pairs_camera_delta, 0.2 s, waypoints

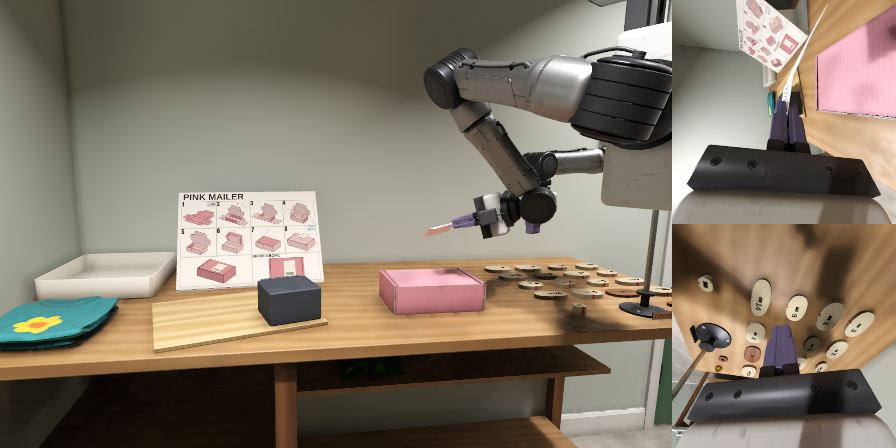R 543 14 1157, 0 99 15, -57 -13 81, 0. L 293 -4 998, -83 21 52, 25 97 0, 0. Base. Camera 366, 1 -99 -15

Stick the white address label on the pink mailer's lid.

R: position x=+0 y=+0 z=-1 | L: position x=+0 y=+0 z=+0 grip=-1 | base forward=-5 left=-11 turn_left=+3.3
